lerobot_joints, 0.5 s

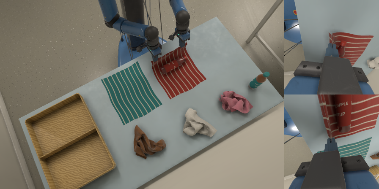R joints -25 -8 125 -5 -106 -67, 386 -96 86, 21 0 -98, 98 0 21, 2. L joints -24 -9 126 -5 -106 112, 385 102 87, 21 0 -98, 98 0 21, 2. Torso joints 694. Base. Camera 934 -429 1318, -29 11 -95, 48 88 -4
{"right_j1.pos": -24.8, "right_j2.pos": -7.9, "right_j3.pos": 124.9, "right_j4.pos": -5.4, "right_j5.pos": -106.3, "right_j6.pos": -67.4, "right_grip.pos": 2, "left_j1.pos": -23.9, "left_j2.pos": -8.6, "left_j3.pos": 125.6, "left_j4.pos": -5.2, "left_j5.pos": -106.0, "left_j6.pos": 112.2, "left_grip.pos": 2, "t1.pos": 693.9, "forward.pos": 0.0, "left.pos": 0.0, "turn_left.pos": 0.0}

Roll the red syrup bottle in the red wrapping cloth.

{"right_j1.pos": -21.9, "right_j2.pos": -1.8, "right_j3.pos": 121.2, "right_j4.pos": -4.8, "right_j5.pos": -108.6, "right_j6.pos": -70.2, "right_grip.pos": 0, "left_j1.pos": -21.0, "left_j2.pos": -2.2, "left_j3.pos": 121.6, "left_j4.pos": -4.5, "left_j5.pos": -108.6, "left_j6.pos": 109.4, "left_grip.pos": 0, "t1.pos": 693.8, "forward.pos": 0.2, "left.pos": 0.2, "turn_left.pos": 0.0}
